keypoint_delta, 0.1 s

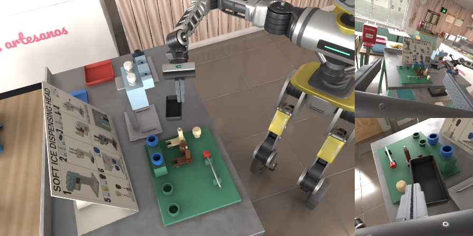R -63 699 644, 0 57 -82, -100 0 0, 2. L 517 438 274, -99 7 9, 8 -8 99, 110. Camera 833, -8 78 62, 99 11 0

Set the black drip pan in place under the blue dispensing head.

R478541533520501504529501499 L500500500499500500500500500
